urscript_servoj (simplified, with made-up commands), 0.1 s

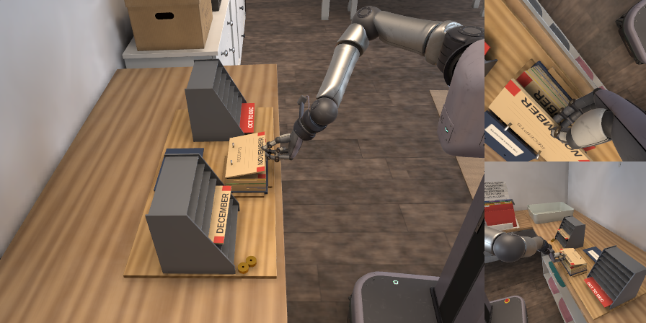R joints 91 51 58 118 28 53 93, 529 -123 854, 97 9 -21, -21 1 -98, 2, tips 11 31 104, 19 46 105, 4 47 105, -8 32 49. Torso joints 765. Base. Camera 419 772 1561, 15 -76 -64, -99 -15 -6
servoj([1.5921, 0.8868, 1.0204, 2.0647, 0.4844, 0.9284, 1.6201])
rq_move(247)
set_thumb([0.011, 0.031, 0.104])
set_index([0.019, 0.046, 0.105])
set_middle([0.004, 0.047, 0.105])
set_ring([-0.008, 0.032, 0.049])
set_torso([0.765])
set_base([0.000, 0.000, 0.0000])

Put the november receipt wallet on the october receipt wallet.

servoj([1.5439, 0.8880, 1.0099, 2.1707, 0.2999, 1.0616, 1.7185])
rq_move(232)
set_thumb([0.011, 0.030, 0.104])
set_index([0.019, 0.049, 0.105])
set_middle([0.004, 0.050, 0.105])
set_ring([-0.008, 0.033, 0.048])
